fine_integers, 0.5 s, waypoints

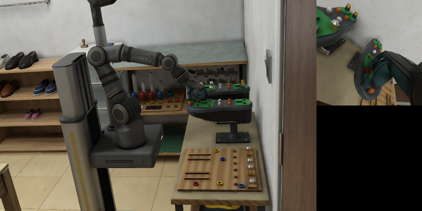R 372 55 172, 2 -1 -100, 98 -17 3, 14, tips 14 21 90, 14 58 91, 5 37 61. Base. Camera 515 -1448 790, -20 90 -38, 98 17 -11
37161,5536,17193,23883,20078,221,1353,1410,2114,9028,1412,5780,9149,528,3674,6110,0,0,0

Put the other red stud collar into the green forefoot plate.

37259,-301,19494,23643,20361,233,1568,1410,1915,9028,1394,5833,9144,528,3665,6243,5,11,-3
